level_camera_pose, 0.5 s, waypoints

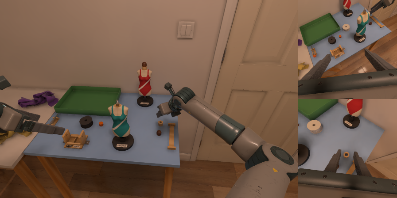R 70 616 686, -25 80 55, 91 0 41, 44. L -355 433 430, 30 79 54, 87 0 -49, 122. Base. Camera 719, 0 60 80, 100 1 0
R518654421475580555591500541044 L411608358530579554587500451122 B500500500

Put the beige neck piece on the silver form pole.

R518654422475580555591500541044 L404609353532579552585500448122
